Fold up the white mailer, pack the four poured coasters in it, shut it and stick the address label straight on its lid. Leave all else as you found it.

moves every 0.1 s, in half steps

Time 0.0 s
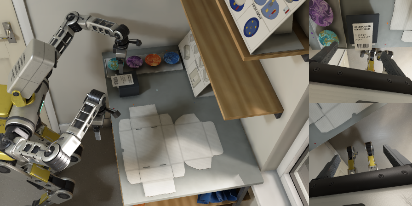C553 R458864486500600500493500400110e426820423 L477866589500600500493500400110e415826623

hold
B500500497
B500500489
B500500479
B500500468
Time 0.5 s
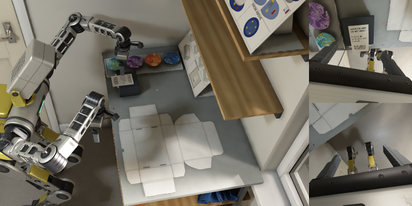C553 R457864482500600500489500401110e423820421 L480866584500600500489500401110e418826621

L500500497 B500500457
R499500498 B500500448
B500500440
L502500499 B500500433
R500500497 B500500427
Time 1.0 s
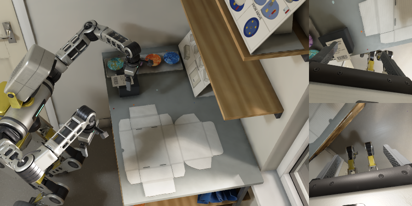C553 R448864462500600500468500405110e404820410 L493866557500600500468500405110e439826607

B500500423
B500500420
B500500419
B500500420
B500500421
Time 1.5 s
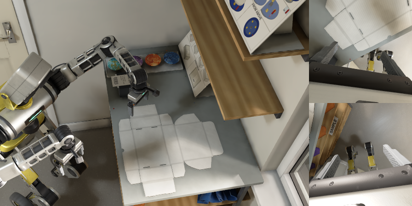C553 R430864438500600500442500419110e372821402 L500866516500600500442500419110e463826580

B500500424
B500500429
B500500436
B500500443
R501500502 B500500451
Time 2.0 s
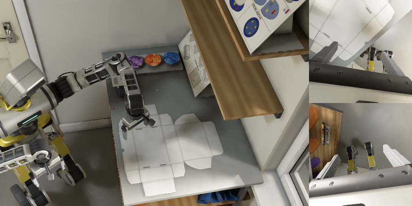C553 R410864424500600500424500435110e344821402 L497866482500600500424500435110e477826552

B500500461
B500500471
R501500502 L500500503 B500500482
B501500492
L503500503 B510500499
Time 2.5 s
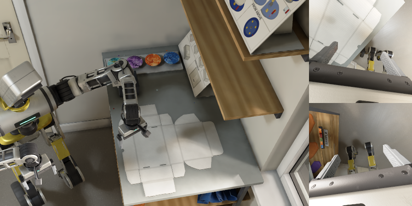C553 R404864420500600500419500441110e334821404 L495866472500600500419500441110e481826541

L501500502 B525500501
R503502497 B539500500
B547500500
B546500500
B535500500
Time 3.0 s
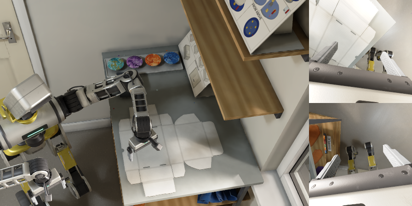C553 R417864403500600500419500441110e346820389 L507866455500600500419500441110e492826526

B518500500
B505500502
B500500509
B501500518
B503500527
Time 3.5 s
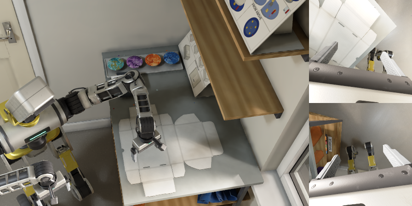C553 R421864402500600500421500438110e352820384 L510866457500600500421500438110e494826525

L501500502 B505500536
B507500544
R503500500 L501500502 B509500551
B510501557
L501500502 B510501564
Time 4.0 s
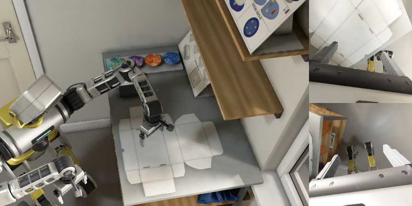C553 R440864409500600500434500425110e373820379 L517866480500600500434500425110e489827542

B511501569
B511500574
B512501578
B512501581
B513501583
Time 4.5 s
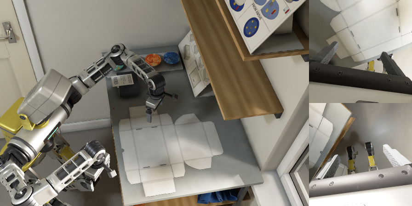C553 R465864427500600500458500409110e408820379 L519866516500600500458500409110e475827567

B513501584
L498500501 B513501584
R501500502 B513501583
B513501582
B512501579
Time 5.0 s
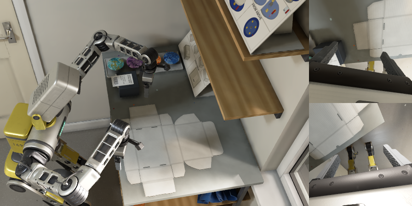C553 R486864453500600500487500401110e446820390 L510866555500600500487500401110e452827590

B511501575
B511501571
L502500499 B510500566
B509500560
R499500498 B508500553
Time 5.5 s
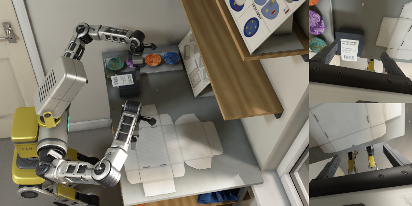C553 R496864477500600500512500401110e474820407 L494866582500600500512500401110e429827602

B507501546
B506501539
B505500530
R499500498 L500500497 B504500521
R500500497 B502500513
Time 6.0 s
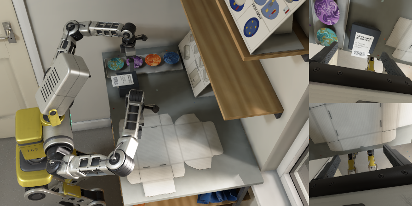C553 R498864489500600500523500403110e486820418 L485866593500600500523500403110e416827606

R500500497 L503500497
hold
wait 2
L498500501
hold
hold
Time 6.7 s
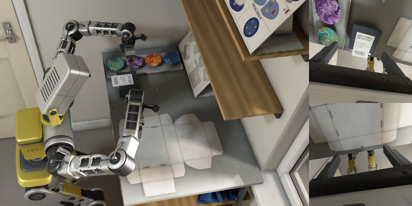C553 R498864489500600500524500403110e487821419 L485866593500600500524500403110e415827606

R527510491502500493460 L525508483501500494460
R557520485504500489460 L552518463501502489460
R581530476506500485460 L578528444502502483460
R595534475506500479480 L592532436502502478500
R603536471507502477500 L598534431503502475500
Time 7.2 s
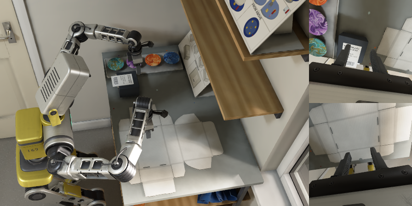C553 R514869485511599504524501403050e488825414 L499872583511599501523499403050e425826603

R607540470508502475500e503526472 L603532430503502475500e564494461
R609540469508500475500e503526475 L604534429501502476500e567496456
R610538471508500475500e504528479 L604534429503502475500
R610538471508500475500 L603534427503502475500
R610538471508500475500 L603532427501502473500
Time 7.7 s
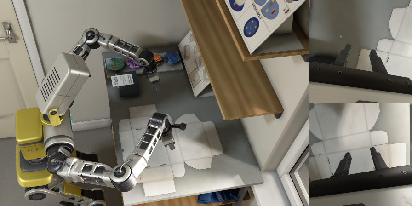C553 R542880478532594511524503403050e490833409 L527880564532595504520497402050e443826591

R609540469508502475500 L603532427501502473500
R605542471510502477500 L604534429503504475500
R601546475508500478500 L604540431501504476500
R595554480506500479506 L599548438502502478500
R579566490506500485500 L584566455502500483500
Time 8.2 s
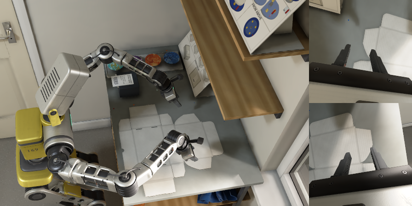C553 R570892470549585517524505403054e492844409 L554891546551586504517495402050e460835573

R563572498504500489500 L567578472501500489506
R542566505 L547574491499502493500
R523550507 L528556500
R509528505 L512530506
R503510503 L504510502
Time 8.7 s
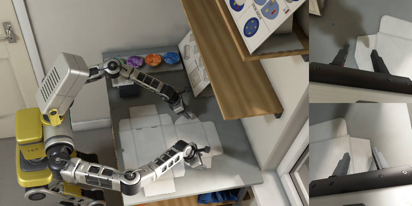C553 R580907471553583518525506403056e495852415 L565907543556583504516494401056e467848564

hold
hold
R502512496 L505514491
R504524492500502500500 L509524482
R503530495 L508528481
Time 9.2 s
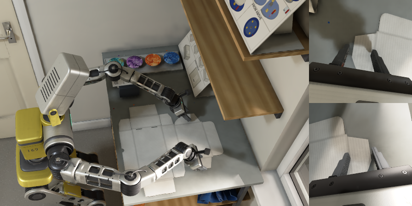C553 R580910470553583518523506403056e495854415 L566910540556583504516494401056e468850562

R501522504 L504520489
R495510519 L504512479
R492504532 L506504469
R494494531 L506496469
R496482527 L503484475
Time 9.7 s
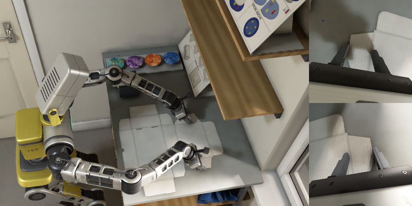C553 R580911472554583515522504403059e496854417 L567911538556583506517496402059e469852557

R494468531 L503470472
R493466529 L500468472
R497498505 L496500495494504499507
R502530483 L493532516
R501534492 L496534508
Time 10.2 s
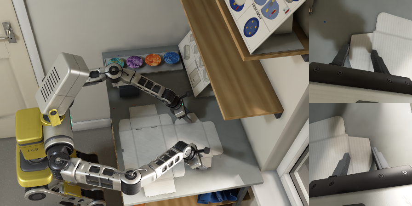C553 R580911470554583517523505403056e496854416 L566911539556583504516494401056e469851559

R497510513 L501512492
R494480525 L502500486
R494458528503498500500e502472512
R490446542513492503500e499474506 L501500494
R484450554519486505500 L499500496e498496501
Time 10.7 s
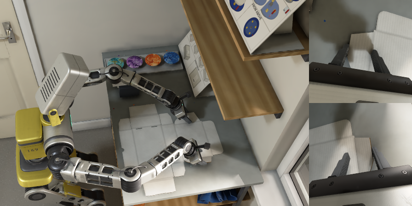C553 R579902476553582522525510404058e496851417 L566911539556583505517495402058e469852559

R482466563526480507500 Le502494499
R481482569529478507485
R487500554529480505500
R490518542527482504478
R494536528518488503500
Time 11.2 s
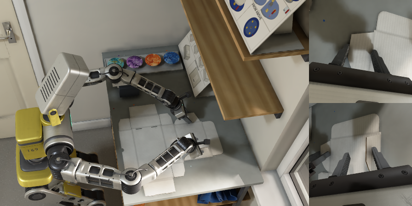C553 R575901490543576549540533414056e496855417 L566911539556583504516494401057e469851559

R496544521510494502500
R497544513 L501500492
R499534508 L503498487
R498520507 L503480482
L504460476497502500500
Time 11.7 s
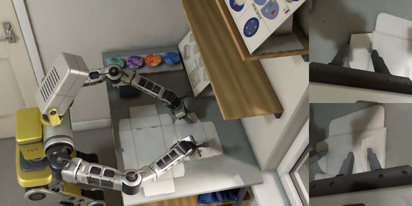C553 R575908492542575551541534415035e496860419 L567908538556583505517495402058e469851558

L506450459490508498500
L506452444481516495500
L507466433473520496500
L509482431471520495485
L509502444471520495500
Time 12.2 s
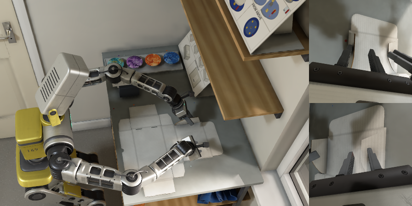C553 R575908492543575551541534415035e496860419 L568899523558579482503476403043e469849557

R498510504 L509518460473518496492
L507534474482512497500
L506544482490506498500
L504544489
L503536495
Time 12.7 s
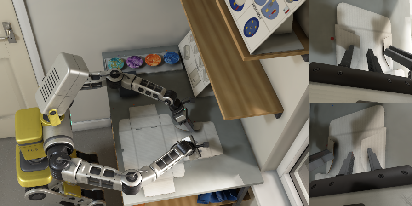C553 R575908492542575551541534416035e496860419 L570907517558575468494465407034e469858556

L502522499
hold
hold
hold
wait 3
R499484498491506502516 L499484506508494504516
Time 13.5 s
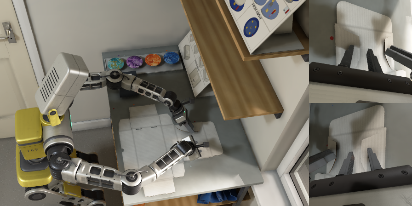C553 R575908492543575551541534415034e496860419 L570908517558575469495466406035e470859556

R500456490482512499500 L498456514519488505500
R507428464473518496500 L493432539526482507500
R505424437470520498500 L481424556528480509500
R482446411473516509500 L452446575522484518500
R457476396476510522500 L422474581515490529500
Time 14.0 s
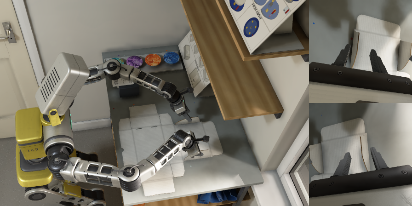C553 R573893477546585525527514405051e495847416 L562893530552585494511486402050e468844558

R439500392478508530500 L403500578509492537500e468458569
R429516403480506536505 L398516567504494540506e471470559
R427544428484504541500 L403544539501496546500
R428566458487502544500 L418566513496498547500
R442570482489500537500 L441570494496500539500
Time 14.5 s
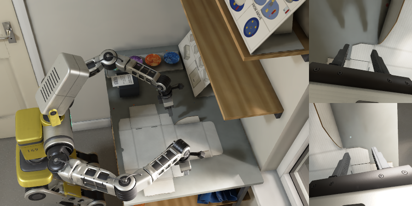C553 R555902458515598510520507402056e492846406 L539902541518598497519494402056e463840571

R459552494491500528500 L461552490497500528500
R479528499497500515500 L478528489497500515500
hold
R498502501
hold
R500502500 L500504500
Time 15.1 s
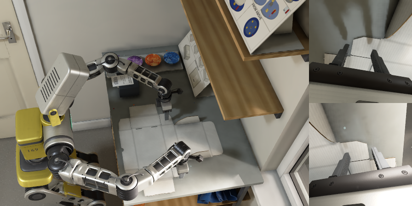C553 R551908458506600508519506402056e493848408 L535907540508600495519494402056e464844569

R499514506 L500516500
R498526510 L500526500
R498528510 L502528499
R499522508 L503522495500502500500
R497512515 L503512485
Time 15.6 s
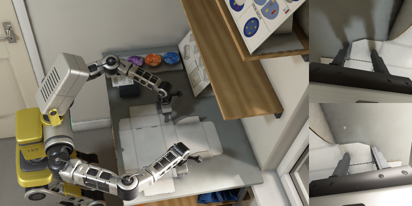C553 R551912460506600507520506402056e493850409 L535912540508600496519494402057e465846569

R496504524 L506504475500500500500
R494492525 L504492473
R496476521 L504478479
R496460527e502476512 L503462475
R494460528 L503460472
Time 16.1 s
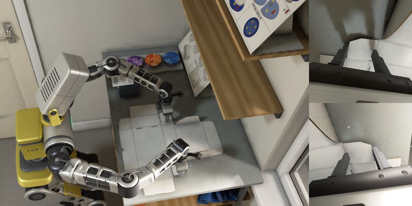C553 R551908461506600505519504402059e494848411 L536908538507600498520497402059e466844566

R498500504506498501507 L498500494
R503544482 L495544517
R501546492 L498546510
R498518510 L503514487
R497500515 L503474475
